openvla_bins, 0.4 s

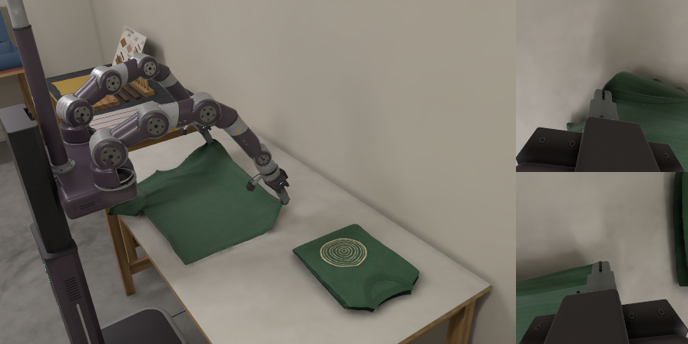R 99 98 1890, 40 71 58, 51 35 -78, 3. L -220 -144 2319, 35 66 67, 54 44 -72, 2. Base. Camera 1137, -6 -86 -50

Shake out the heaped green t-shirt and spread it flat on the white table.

127 138 133 128 128 128 6 122 144 132 130 128 125 0 128 128 128
